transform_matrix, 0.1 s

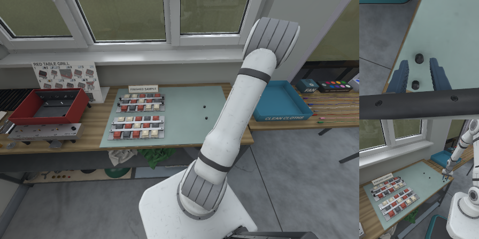R 281 -346 64, 0 0 -100, 100 9 0, 33. Base. Head -27 52. Camera -10 115 793, 55 -28 -79, -46 -89 0
matrix: -0.089 0.996 0.003 0.281 0.996 0.089 0.001 -0.346 0.001 0.003 -1.000 0.064; gripper: 0.033
base: 0.000 0.000 0.000
head: -0.473 0.908

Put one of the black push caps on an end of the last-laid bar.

matrix: -0.091 0.996 0.003 0.279 0.996 0.091 -0.002 -0.350 -0.002 0.002 -1.000 0.064
